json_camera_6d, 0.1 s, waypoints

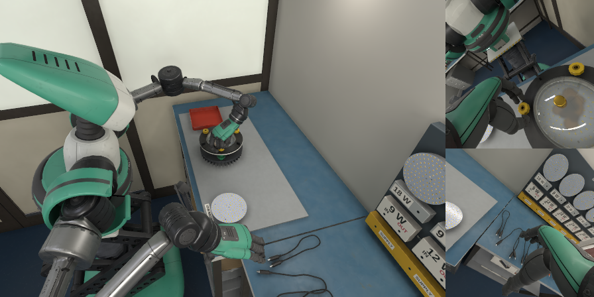R 23 246 606, 1 74 67, 96 -19 19, 96, tips 15 -12 123, 21 106 124, 4 106 125, -13 107 122, -28 104 102. L -7 -7 1053, 1 75 67, 90 -29 31, 31, tips 15 -24 125, 24 -70 125, 6 -70 126, -10 -40 66, -21 -39 60. Base. Camera 1605, -1 -74 -67
{"right": {"position": [0.023, 0.246, 0.606], "rotation": [-0.270, -0.641, 0.718, 0.963, -0.189, 0.193], "gripper": 0.096, "thumb": [0.015, -0.012, 0.123], "index": [0.021, 0.106, 0.124], "middle": [0.004, 0.106, 0.125], "ring": [-0.013, 0.107, 0.122], "little": [-0.028, 0.104, 0.102]}, "left": {"position": [-0.007, -0.007, 1.053], "rotation": [-0.426, -0.599, 0.678, 0.905, -0.288, 0.314], "gripper": 0.031, "thumb": [0.015, -0.024, 0.125], "index": [0.024, -0.070, 0.125], "middle": [0.006, -0.070, 0.126], "ring": [-0.010, -0.040, 0.066], "little": [-0.021, -0.039, 0.060]}, "base": [0.000, 0.000, 0.000]}

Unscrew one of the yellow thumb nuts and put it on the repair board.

{"right": {"position": [0.022, 0.245, 0.606], "rotation": [-0.270, -0.640, 0.719, 0.963, -0.190, 0.193], "gripper": 0.096, "thumb": [0.015, -0.012, 0.123], "index": [0.021, 0.106, 0.124], "middle": [0.004, 0.106, 0.125], "ring": [-0.013, 0.107, 0.122], "little": [-0.028, 0.104, 0.102]}, "left": {"position": [-0.006, -0.008, 1.054], "rotation": [-0.421, -0.609, 0.672, 0.907, -0.289, 0.306], "gripper": 0.031, "thumb": [0.015, -0.024, 0.125], "index": [0.024, -0.069, 0.125], "middle": [0.006, -0.070, 0.126], "ring": [-0.010, -0.040, 0.066], "little": [-0.021, -0.039, 0.060]}, "base": [0.000, 0.000, 0.000]}
